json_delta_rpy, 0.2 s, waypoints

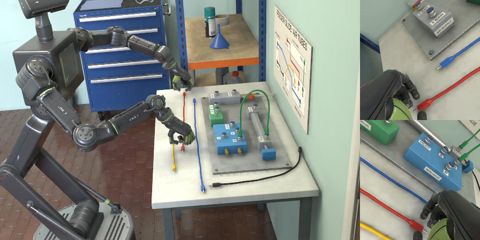R 576 -136 841, -10 -1 -100, 99 13 -10, 11, tips 18 28 106, 18 66 108, 6 44 74, -10 40 66, -22 39 59. L 502 402 841, -9 -2 -100, -99 -13 10, 11, tips 17 -28 107, 17 -65 108, 6 -44 74, -10 -40 66, -21 -39 59. Base. Camera 898 -1755 1802, -17 87 -46, 99 15 -8

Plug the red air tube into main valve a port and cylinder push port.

{"right": {"position": {"x": 4.1, "y": 0.3, "z": -11.9}, "rotation": {"roll": -0.2, "pitch": -0.5, "yaw": 0.2}, "thumb": {"thumb_x": 0.1, "thumb_y": 0.1, "thumb_z": 0.5}, "index": {"index_x": -0.2, "index_y": 0.0, "index_z": -0.3}, "middle": {"middle_x": 0.0, "middle_y": 0.2, "middle_z": -0.2}, "little": {"little_x": 0.9, "little_y": 0.1, "little_z": -0.8}}, "left": {"position": {"x": 6.0, "y": 0.0, "z": -11.9}, "rotation": {"roll": 0.5, "pitch": -0.1, "yaw": -0.5}, "thumb": {"thumb_x": 0.7, "thumb_y": -0.1, "thumb_z": -0.1}, "index": {"index_x": -0.1, "index_y": 0.3, "index_z": -0.1}, "middle": {"middle_x": 0.0, "middle_y": -0.2, "middle_z": -0.5}, "ring": {"ring_x": -0.1, "ring_y": 0.3, "ring_z": -0.5}, "little": {"little_x": 0.2, "little_y": 0.0, "little_z": 0.1}}, "base": {"forward": 0.2, "left": -0.1, "turn_left": 0.0}}
